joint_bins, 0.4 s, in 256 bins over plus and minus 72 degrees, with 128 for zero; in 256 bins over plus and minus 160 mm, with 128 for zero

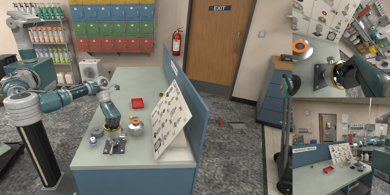R joints 98 53 -99 111 63 -98 92, 522 -235 130, -20 -6 -98, 77 -63 -11, 1, tips 14 35 124, 16 58 126, 7 44 65, -10 42 58, -21 41 53. Torso joints 695. Base. Camera 701 -906 648, -1 89 -46, 100 0 -1

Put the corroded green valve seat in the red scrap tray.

127 128 128 128 127 129 129 0 128 128 128 128 128 128 128 126 132 128 126 132 128 127 131 128 128 128 128
